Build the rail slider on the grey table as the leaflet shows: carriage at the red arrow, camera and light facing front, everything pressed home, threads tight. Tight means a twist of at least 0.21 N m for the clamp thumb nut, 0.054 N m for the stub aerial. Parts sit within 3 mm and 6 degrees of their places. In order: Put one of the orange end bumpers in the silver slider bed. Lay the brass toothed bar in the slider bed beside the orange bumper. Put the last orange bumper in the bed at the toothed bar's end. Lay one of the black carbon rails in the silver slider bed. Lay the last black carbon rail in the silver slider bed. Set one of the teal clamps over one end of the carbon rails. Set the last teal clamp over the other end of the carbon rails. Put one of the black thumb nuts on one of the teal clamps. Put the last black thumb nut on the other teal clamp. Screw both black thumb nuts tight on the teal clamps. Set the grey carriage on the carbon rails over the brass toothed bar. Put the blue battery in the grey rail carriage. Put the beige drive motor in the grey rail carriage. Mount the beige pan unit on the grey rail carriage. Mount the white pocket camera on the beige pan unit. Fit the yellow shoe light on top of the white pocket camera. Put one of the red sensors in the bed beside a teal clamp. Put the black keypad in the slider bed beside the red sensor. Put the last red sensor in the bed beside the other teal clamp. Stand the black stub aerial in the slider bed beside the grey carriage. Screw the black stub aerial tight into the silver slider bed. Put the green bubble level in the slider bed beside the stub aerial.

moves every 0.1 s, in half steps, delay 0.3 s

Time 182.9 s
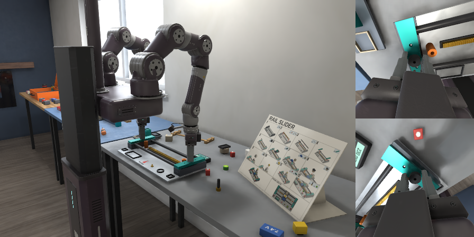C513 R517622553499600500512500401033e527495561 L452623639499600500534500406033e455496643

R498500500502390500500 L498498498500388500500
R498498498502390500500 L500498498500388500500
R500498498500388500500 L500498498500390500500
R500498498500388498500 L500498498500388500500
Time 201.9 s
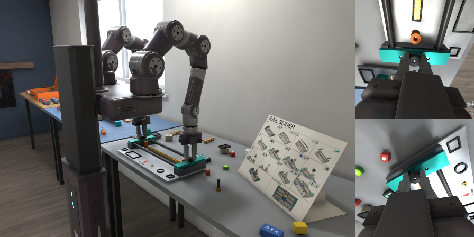C513 R516622553499600500402499481025e526496560 L451623639500600500409500459025e455496644

R500498498500542500508 L500498498500542502508
L500498498500510500500
hold
R498498498500474500500 L498498498500474500500
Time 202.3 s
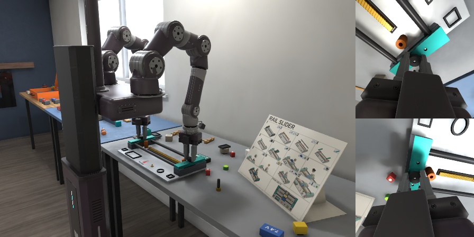C513 R517622553499600500416499554033e526496561 L452623639500600500406500534030e455496644

R498498498500430500500 L498498498500430500500
R500500498500400500500 L500498498500400500500
R500500498502390500500 L500498498500390500500
R500498498502388500500 L500498498500388500500
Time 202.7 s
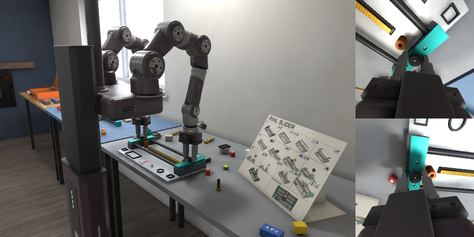C513 R517622553499600500415499552033e526495561 L452623639500600500405500532033e455496644

R500498498500388500500 L498498498500388500500
R498498498500388500500 L498498498500388500500
R498498498502388500500 L500498498500388500500
R498498498502388500500 L500498498500388500500
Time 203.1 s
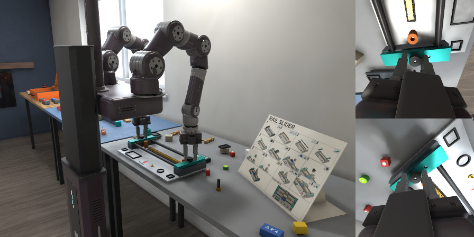C513 R517622553499600500406499467033e526495560 L452623639500600500416500446033e455496644

R500500498502388500500 L500498498500388500500
R500500498500390500500 L498500498500388500500
R500498498500390500500 L498500498500388500500
R500498500502388500500 L500498498500388500500
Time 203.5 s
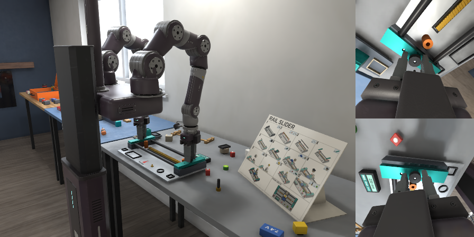C513 R517622553499600500452500412033e525495560 L452623639500600500473500404033e455496643

R498498498502388500500 L500498498500390500500
R498500498500388500500 L500498498500390500500
R500500498500388500500 L498498498500388500500
R500498498502388500500 L500498500500388498500
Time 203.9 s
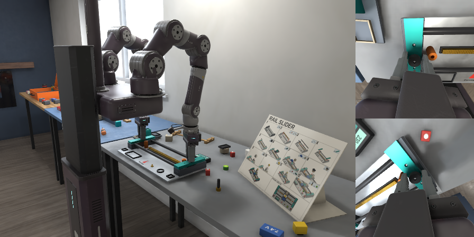C513 R517622554498600500542501409033e525495559 L452623639499600500562500421033e455496643

R500498498502388498500 L500498500502388498500
R498498498502390498500 L498498498502388500500
R498498498500390500500 L498498498500390500500
R500498500500388500500 L500498498500390500500
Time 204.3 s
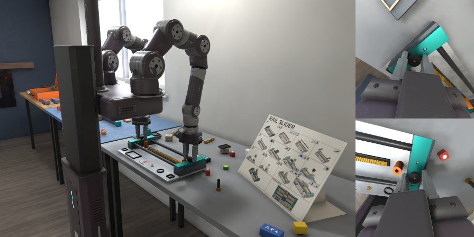C513 R517622553498600500592502460033e525495559 L452623639500600499598500482033e455496643

R500500500502388500500 L500498500500388500500
R500500498502388500500 L500500498500388498500
R497498496502388500500 L500500498500388498500
R498498498502390498500 L498498498500390500500
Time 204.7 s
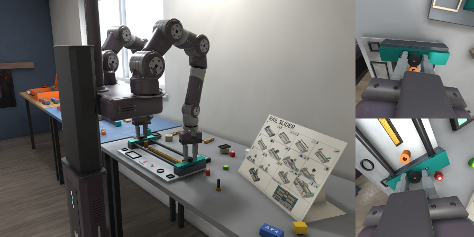C513 R517622554498600500586502551033e524495559 L452623639499600500573501569033e455496643

R500498500502390498500 L498498498500388500500
R500498500502388500500 L500498498502388500500
R500500498500388500500 L500498498502388500500
R499500496500414500500 L500498498500414500500
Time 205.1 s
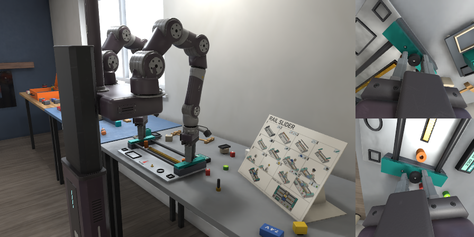C513 R517622553499600500521500598033e523495558 L452623639500600499498501600033e455496643

R498498498502458500500 L500498500500458500500
hold
hold
hold
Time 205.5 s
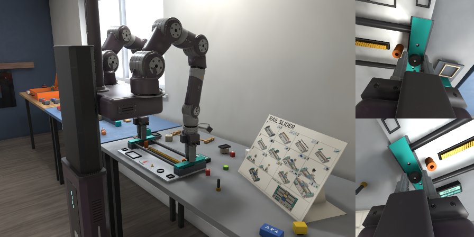C513 R517622553498600499456500590033e523495558 L452623639500600500437500578033e455496643

R500498498500500500467 L498498498500500500467
hold
hold
hold
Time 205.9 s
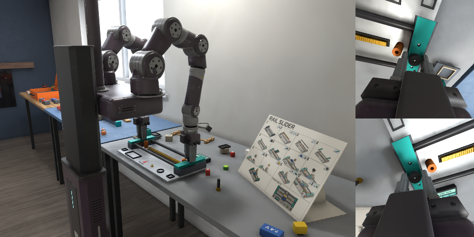C513 R517622553498600500452499588033e523495558 L452623639500600500433500574033e455496643

R500500498500526500500 L498500498500526500500
R500500498498570500500 L498500498500570500500
R500500498498600500500 L498500498500602500500
R500500498498610500500 L498500498500612500500
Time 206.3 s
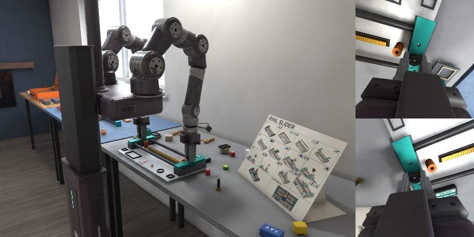C513 R517622553498600500454499589027e523495558 L452623639500600500435500576026e455496643

R500500498498614500500 L498500498500612500500
R500500498498614500500 L498498498500612500500
R500498498496612501500 L498498500500612500500
R500498498496612501500 L498498500500612500500
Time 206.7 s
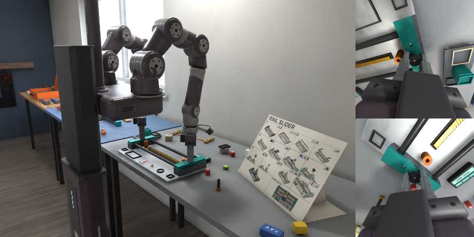C513 R517622553498600501524500597027e524495558 L452623639500600500502500600026e455496643

R500498498496614501500 L498498500500612500500
R500498500498614500500 L498498500500612500500
R500498500498614502500 L498498502500612500500
R500498500498612502500 L500498502500612500500
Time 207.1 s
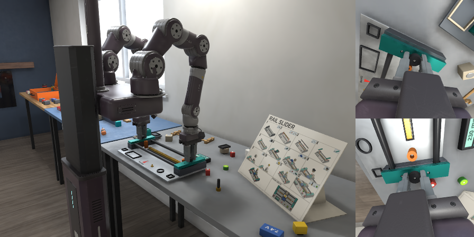C513 R517622553499600501588501547027e524495559 L452623638500600500575500566026e455496643

R500498500498612502500 L500498502500612500500
R500498500498612502500 L500498502500614500500
R500498500500612502500 L500498502500612500500
R500498500500612500500 L500498502502612500500
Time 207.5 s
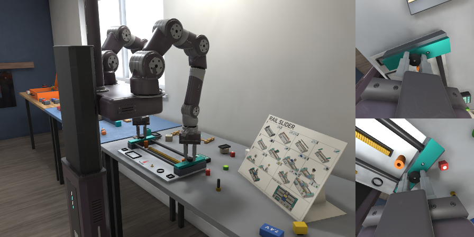C513 R516622553499600500597501477027e524495559 L452623638500600500600500499026e455496643

R500498500500612500500 L502498502502602500500
R502498500500614500500 L502498502500586500500
R502498500500602500500 L502498502500572500500
R502498498500584500500 L502498500502566500500
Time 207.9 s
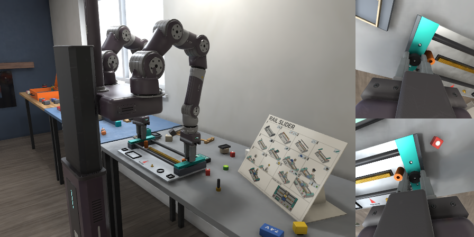C513 R516622553499600500548500412027e524495559 L451623638500600499567500426026e454496643

R500498498500562500500 L502498500502556500500
R500498498500540500500 L502498500500540498500
R498498498500526500500 L500498500500528498500
R498498500500522500500 L500498500500524500500
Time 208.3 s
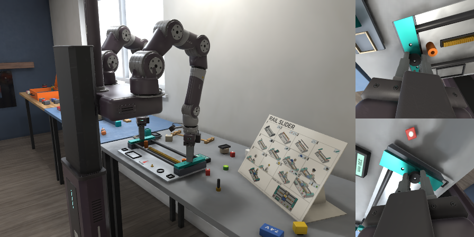C513 R517622553498600500476500403026e525495559 L451623639499600500517500401026e455496643

R498498500500522500500 L498498500500522500500
R498498500500522500500 L498498500500522500500
R498498500500522500500 L500498500500522500500
R498498500500522500500 L500498500500524500500
